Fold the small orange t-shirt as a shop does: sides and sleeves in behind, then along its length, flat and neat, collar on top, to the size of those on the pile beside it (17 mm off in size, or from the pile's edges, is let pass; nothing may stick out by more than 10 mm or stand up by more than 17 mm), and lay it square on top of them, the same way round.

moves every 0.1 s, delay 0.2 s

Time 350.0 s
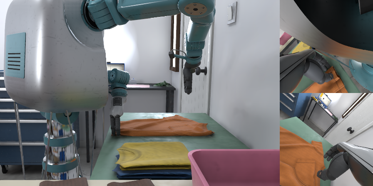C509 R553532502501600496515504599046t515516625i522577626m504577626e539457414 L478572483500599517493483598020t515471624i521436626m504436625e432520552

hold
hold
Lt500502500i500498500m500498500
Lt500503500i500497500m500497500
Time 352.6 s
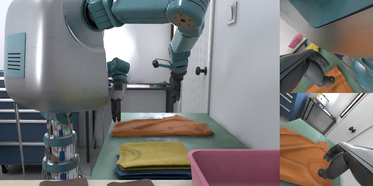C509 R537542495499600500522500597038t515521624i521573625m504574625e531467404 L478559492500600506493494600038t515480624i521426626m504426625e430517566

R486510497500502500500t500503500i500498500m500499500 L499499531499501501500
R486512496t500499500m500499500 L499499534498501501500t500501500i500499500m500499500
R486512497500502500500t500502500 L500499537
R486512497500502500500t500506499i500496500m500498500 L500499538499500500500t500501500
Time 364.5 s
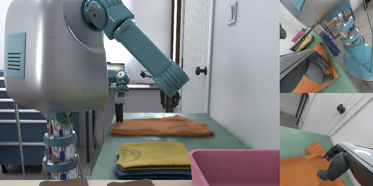C509 R537554533500600500581500559044t515517624i521576625m504576625e525517448 L476574539500600500495500600022t515472625i521434625m504434625e412514584

R507506525500508499500
R507508525500508499500 Lt500501499
R507510525500508499500
R506512522500508500500
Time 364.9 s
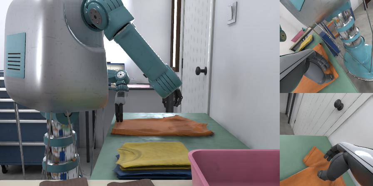C509 R541557545500600500589500547044t515517624i521576625m504577625e522520461 L476574539500600500495500600022t515472624i521434625m504434625e412514584

R504511519501507500500
R503510516501506499500 Lt500498500i500502500m500501500
R503509513500505499500 Lt501492499i499505499m500503499
R502507510500503500500 Lt501487497i499509498m500504499
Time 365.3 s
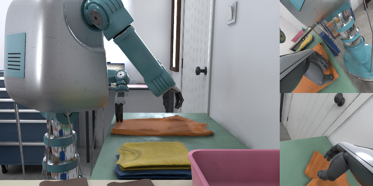C509 R543561553500600500593500538044t515517624i521576625m504577625e519520471 L476574539500600500495500600023t515473624i521434625m504434625e412514584

R501505507500502500500 Lm500504499
Lt500496499i500503499
Lt500502501m500501500
R500500500 Lt500504502i500498501m500500501
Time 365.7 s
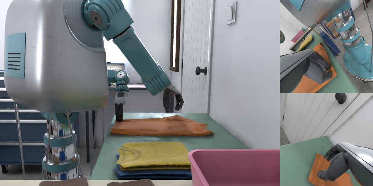C509 R544564557500600499594500533044t515517624i521576625m504577625e517520475 L476575539500600500495500600006t516462621i521442624m504439624e412514584

Lt500504502i500498501m500499501
Lt500503501m500500501
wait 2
R500501500 L500499500t500501500
R501502500 L500496500t500502501i500498501m500499501
R501503500 L500493501t500505501i500494501m500495500
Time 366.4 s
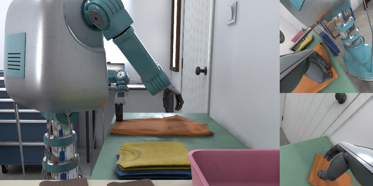C509 R544564557500600500594500533044t515517624i521576625m504577625e517520475 L476574539500600500495500600011t516467623i521441624m504439625e412514584

R500503500501499500500 L500491501m500496500
R500504501 L500489500t500507500i500493500m500494500
R500505500500499500500e503498499 L500488501t500503500i500498500m500498500
R500505500500498500500 L500489502498500500500t500505500i500496500m500496500
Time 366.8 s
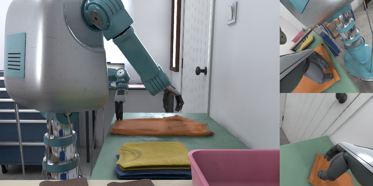C509 R544566557500600500594500534044t515517624i521576625m504577625e517520475 L476570539500600500495500600025t515473624i521433625m504433625e412513585

R501505500 L500490502496500500500t500502500
R501506500500499500500 L500491504492500500500t500503500i500497500m500497500
R501505500500499500500 L500492507487500500500m500498500
R500505501500498500500 L500494510485500500500
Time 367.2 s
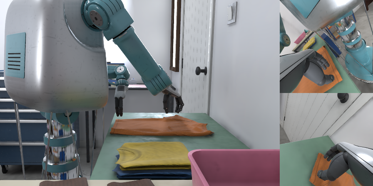C509 R545568557500600500593500536044t515517624i521576625m504577625e517520474 L476566541500600491495509599031t515476624i521430625m504430625e411512587

R500505501 L501494512485500500500t500502500i500499500m500499500
R500505500500499500500 L501494514485500500500t500501500
R501505500500499500500 L501495515485500500500t500501500i500499500m500499500
R501505500500499500500 L501496517485500500500t500501500
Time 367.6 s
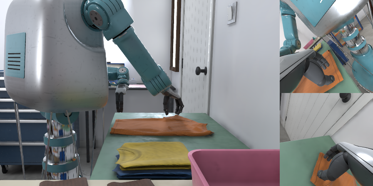C509 R545570557500600500593500538044t515517624i521576625m504577625e517520474 L476563545500596471495529596033t515478624i521429625m504429625e410513586

R501505500500499500500 L501496518485500500500i500499500m500499500
R500504500500498500500 L501497518487500500500
R500503501 L501498516489500500500
R500503500 L501499512492500500500
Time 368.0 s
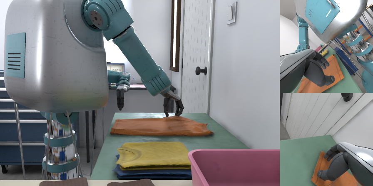C509 R545572557500600500592500540044t515517624i521576625m504577625e517520474 L477561552501586449495551586035t515478624i521428625m504428625e413513585

R500502500 L501500509494500500500
hold
hold
L500500500
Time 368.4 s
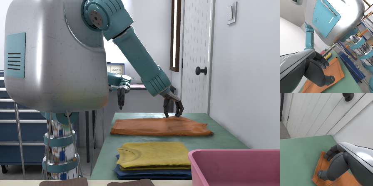C509 R545573557500600500592500540044t515517624i521576625m504577625e517521474 L477560555501582442495558582035t515478624i521428625m504428625e417512584

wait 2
R500502500
R500503500
R500503500
R500503500
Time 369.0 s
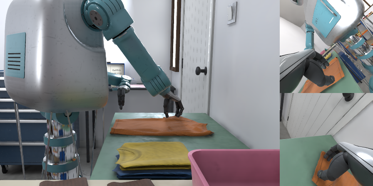C509 R545574557500600500592500540044t515517624i521576625m504577625e517521474 L477560555501582443495557582035t515478624i521428625m504428625e417512584

R500503500
R500503500
R500504500
Rt501501501m500500501
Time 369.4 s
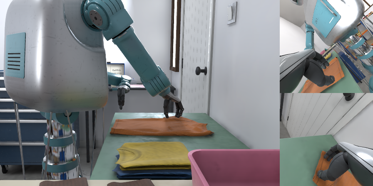C509 R545574558501600500592499540044t515517624i521575625m504576625e516521474 L477560555501582443495557582035t515478624i521428625m504428625e417512584

R500503500
Ri500501501
hold
Ri500501500
Ri500502500
hold
Rt501502500i500499500
R500503499t501508499i500495500m500498500
Rt501513498i500492499m500496499
Rt501516497i500490498m500494499
Rt501513497i500491498m500494499
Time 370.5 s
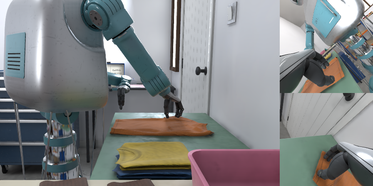C509 R545574558500600500592499540031t516526624i521570625m504573625e517521474 L477560555501582443495557582035t515478624i521428625m504428625e417512584

Rm500495499
Rt500501500i500498500m500497500
R499502500t499497502i500501501
R499503500t499495502m500500501
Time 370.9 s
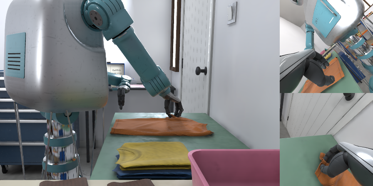C509 R545575558501600500592499540018t516533623i521564624m504567624e516521474 L477560555501582443495557582035t515478624i521428625m504428625e417512584

Rm500499501
hold
Rt500496501i500502501m500500501
Rt500496501 L500500500
Rt500495501i500502501
R500503499t500499501i500500501m500498501
Rt500502500i500499500m500499500
Rt501513497i500493498m500496499
Rt502520493i500488496m500493497
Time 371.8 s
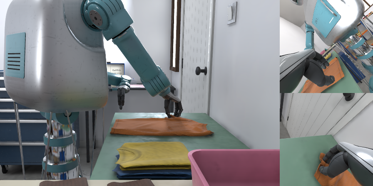C509 R545574558501600500592499540018t516531624i521563625m504565625e516521474 L477560555501582443495557582035t515478624i521428625m504428625e417512584

Rt502519493i499488496
Rt502517493i499489496m500494498
Rt502514494
Rt502512495i500490497
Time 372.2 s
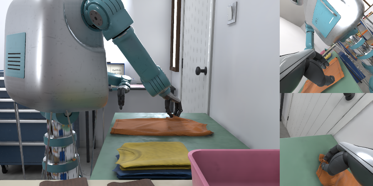C509 R545575558500600500592499540001t516542621i520557623m504559623e516521474 L477560555501582443495557582035t515478624i521428625m504428625e417512584

R500503500t501509497i500492498m501498500
Rt501505499i500494499m501499501
Rt501507498m500498500
Rt501510497i500492498m500497500
Rt501513495i500490497m500496499
R499503499t503522489i499484493m500492497
Rt503526487i499482491m500491496
Rt503528486i499480491m500491496
Rt503528485m501491496
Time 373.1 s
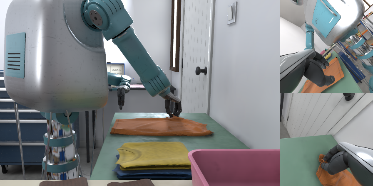C509 R545575558501600501592499540000t516542622i522556624m504556624e516521474 L477560555501582443495557582035t515478624i521428625m504428625e417512584

Rt504528485i496480491m501491496
Ri500478490
Rt505529485m501491496
R500503500
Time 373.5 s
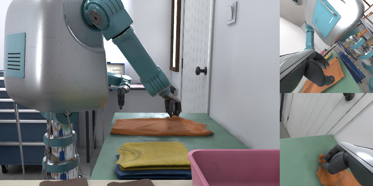C509 R545574558501600500592499540000t516543622i522555624m504555624e516521474 L477560555501582443495557582035t515478624i521428625m504428625e417512584

Rt504529484m500490495
Ri498478489
hold
R500501499500500501500t505529484
R500499498501500501500
R501496498502501501500
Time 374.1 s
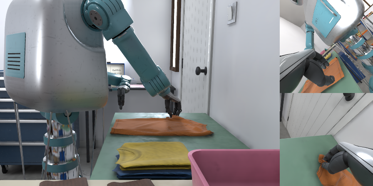C509 R545574558500600501591499540000t514543622i520556625m503555624e516521474 L477560555501582443495557582035t515478624i521428625m504428625e417512584

R501492498502502501500
R500489497503502502500
R500487496504502502500
R500486495504503502500
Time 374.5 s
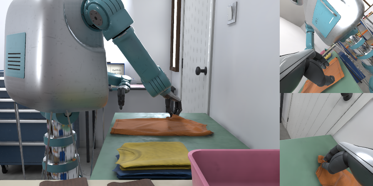C509 R545571557498600504592500539000t514543622i520556625m503555624e517521472 L477560555501582443495557582035t515478624i521428625m504428625e417512584

R501486495504503502500
R500487494504503502500
R501487492505504502500
R501486490506504502500
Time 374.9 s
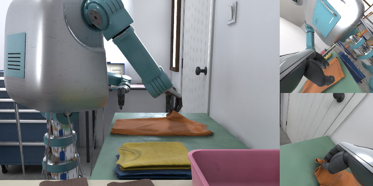C509 R545566555496599510594500535000t514543622i520556625m503555624e518521467 L477560555501582443495557582035t515478624i521428625m504428625e416512584

R501486489506504502500
R500488488505504502500
R500488488505504502500
R500489487506504502500
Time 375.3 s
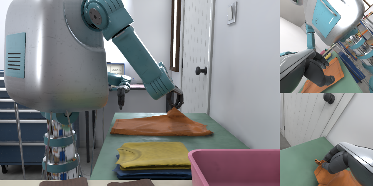C509 R545559550494598520596500529000t514543622i520556625m503555624e519522461 L477560555501582443495557582035t515478624i521428625m504428625e417512584

R501490487506505501500
R501491486506506501500e501500482
R500492485506506502500
R500492484507505502500
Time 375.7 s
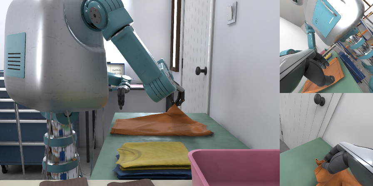C509 R545555546493596528597500523000t514543622i520556625m503555624e519523453 L477560555501582443495557582035t515478624i521428625m504428625e417512584

R501493484507505501500
R501494485505505501500
R500496488504504501500
R500497491503503501500
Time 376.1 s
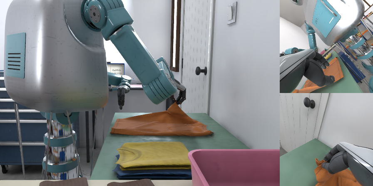C509 R545551538494592538599500514000t514543622i520556625m503555624e518523445 L477560555501582443495557582035t515478624i521428625m504428625e416512584

R500498493502502500500
R500499496501501500500
hold
hold
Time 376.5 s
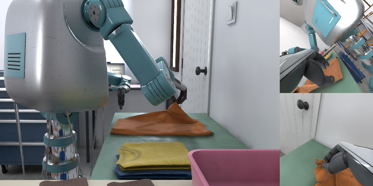C509 R546550536495591542599500511000t514543622i520556625m503555624e517523441 L477560555501582443495557582035t515478624i521428625m504428625e416512584

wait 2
R500500501
R500500502 L499500501 B500500498
R499500503500499500500 L498500501500499500500 B500501497
R499500503 L498500501 B500501496
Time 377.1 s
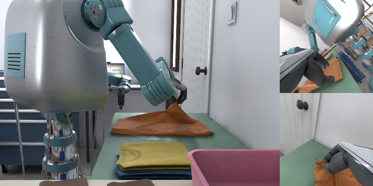C509 R546550536495591542599501511000t514543622i520556625m503555624e517523441 L477560555501582443495557582035t515478624i521428625m504428625e417512584

R498500504500499500500 L498500502500499500500 B500501495
R498500505500499500500 L498500501500499500500 B501501494
R498500506501498500500 L497500501500498500500 B501501492
R498500507 L496500502 B500501491
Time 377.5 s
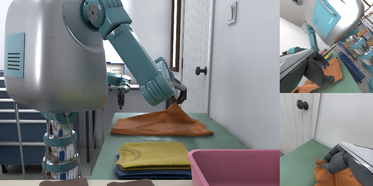C509 R545550536495591542599501511000t514543622i520556625m503555624e516523442 L477560555501582443495557582035t515478624i521428625m504428625e416513585

R498500507500498500500 L495500502500498500500 B500502490
R497500507500498500500 L495500503500498500500 B501502489
R496500509500497500500 L495500504499497500500 B501502488
R497500510500497500500 L495500504500497500500 B500502488
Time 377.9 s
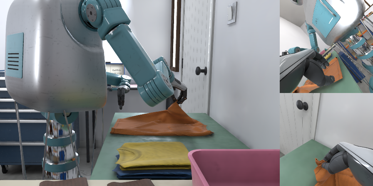C509 R545551536495590542599501511000t514543622i520556625m503555624e514524441 L477560555501582443495557582035t515478624i521428625m504428625e415514587

R496500510500497500500 L493500503500497500500 B500503487
R495500511500497500500 L492501503500497500500 B501503485
R496500512500497500500 L493501504500497500500 B501503484
R496500512500497500500 L494500504500497500500 B501503483
